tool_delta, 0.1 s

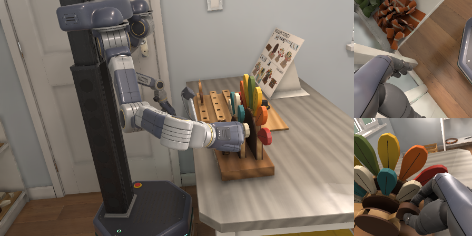R 107 410 791, 13 59 80, 99 -7 -12, 1, tips 15 35 124, 16 57 125, 7 45 63, -10 43 56, -22 42 51. L -154 748 1670, -42 91 6, -90 -42 12, 96, tips 15 12 123, 21 -106 124, 4 -106 125, -13 -107 122, -28 -104 102. Base. Camera 1310, -4 40 92, 99 11 0

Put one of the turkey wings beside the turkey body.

R501499504500500500499t502514495i503487495m500499501r500499500l500500500 L500500500 B500500500
